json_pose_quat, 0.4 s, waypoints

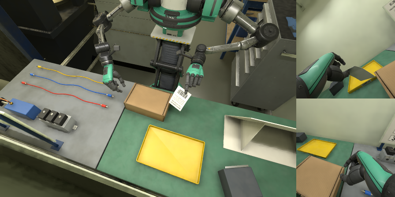R 546 -130 149, -1 57 -82, 100 2 0, 13, tips 15 28 125, 15 67 125, 6 44 75, -10 40 66, -21 39 60. L 489 197 197, 70 1 -72, -72 1 -70, 6, tips 15 -44 124, 13 -85 125, 7 -45 62, -10 -43 56, -22 -42 51. Base. Camera 946 192 783, -50 -22 -84, -35 94 -3
{"right": {"position": [0.546, -0.130, 0.149], "rotation": [0.215, -0.667, -0.682, -0.210], "gripper": 0.013, "thumb": [0.015, 0.028, 0.125], "index": [0.015, 0.067, 0.125], "middle": [0.006, 0.044, 0.075], "ring": [-0.010, 0.040, 0.066], "little": [-0.021, 0.039, 0.060]}, "left": {"position": [0.489, 0.197, 0.197], "rotation": [0.272, -0.653, 0.657, -0.262], "gripper": 0.006, "thumb": [0.015, -0.044, 0.124], "index": [0.013, -0.085, 0.125], "middle": [0.007, -0.045, 0.062], "ring": [-0.010, -0.043, 0.056], "little": [-0.022, -0.042, 0.051]}, "base": [0.000, 0.000, 0.000]}

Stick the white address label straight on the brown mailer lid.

{"right": {"position": [0.547, -0.130, 0.148], "rotation": [0.216, -0.667, -0.681, -0.210], "thumb": [0.015, 0.027, 0.125]}, "left": {"position": [0.500, 0.099, 0.196], "rotation": [0.366, -0.673, 0.583, -0.270]}, "base": [0.000, 0.000, 0.001]}
